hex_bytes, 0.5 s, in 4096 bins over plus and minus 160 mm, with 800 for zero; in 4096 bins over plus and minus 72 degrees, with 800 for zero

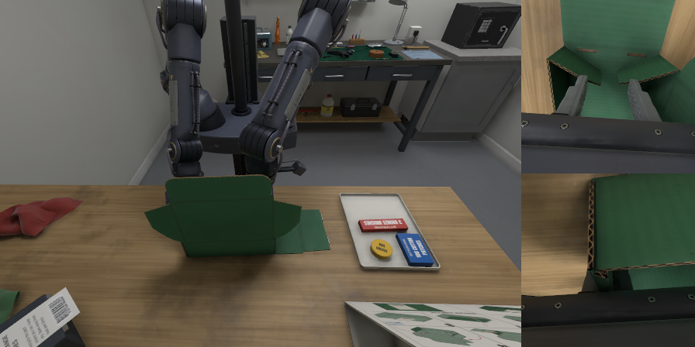R -202 537 384, 1 84 -54, 100 0 2, 10. L -5 486 403, 1 100 1, 3 1 -100, 50. Base. Camera 1422, -2 65 76, 100 2 0

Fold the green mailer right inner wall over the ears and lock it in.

7F38007F87FF804801AFD8008008008008008008BC800800800
